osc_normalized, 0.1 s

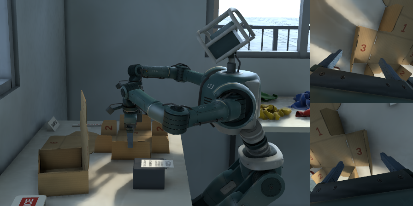R 453 -258 95, 0 24 -97, 2 -97 -24, 110. L 447 146 95, 0 -24 -97, 1 -97 24, 110. Base. Camera 336 2011 668, 1 -97 -22, -100 -1 1

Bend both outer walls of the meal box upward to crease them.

[-0.002, 0.022, -0.085, 0.000, 0.000, 0.000, -1.00, 0.004, -0.018, -0.085, 0.000, 0.000, 0.000, -1.00, 0.000, 0.000, 0.000]
